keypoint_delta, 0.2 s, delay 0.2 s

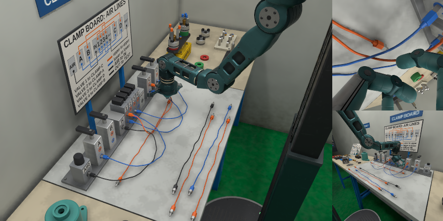R 17 911 1221, 5 82 57, 6 -58 81, 33, tips 0 29 106, 19 11 136, -20 11 136. Base. Camera 973, 0 64 77, 100 0 0

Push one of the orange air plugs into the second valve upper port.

R502558508497498503495503496t500499500i500500500m500500500 B500500500
